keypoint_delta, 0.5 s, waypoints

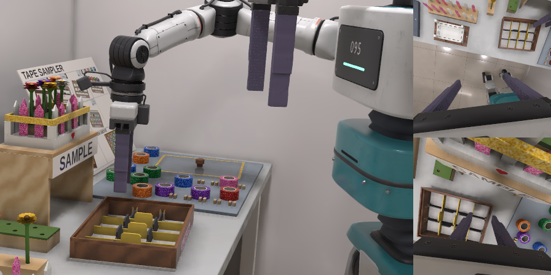R -145 372 1237, -1 100 -1, 0 1 100, 57. L 92 122 897, 0 100 0, -14 0 99, 128. Camera 458, 1 21 98, 100 -6 0

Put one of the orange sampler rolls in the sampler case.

R515512612512499501496499500 L500500500500500500500499500
